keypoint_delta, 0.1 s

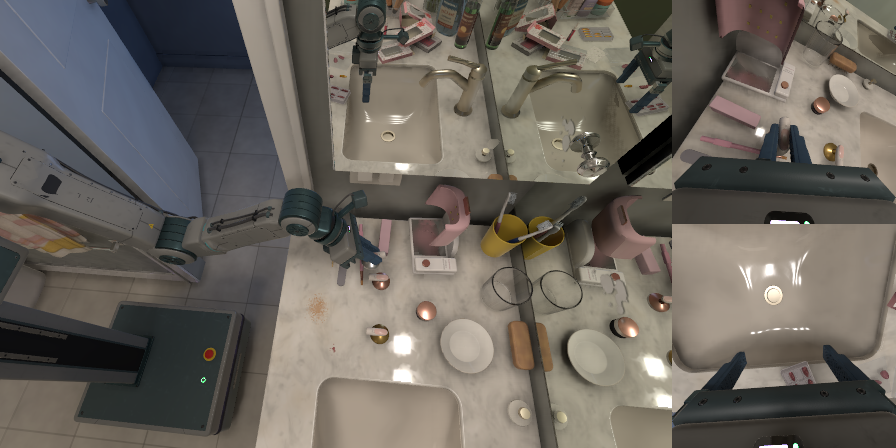R -21 685 -208, 0 100 0, -9 0 -100, 110. L 62 663 261, 67 73 -12, 12 -26 -96, 15. Camera 755, -3 89 45, 100 3 0

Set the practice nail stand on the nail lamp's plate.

R500500500 L543500532508503536499500523
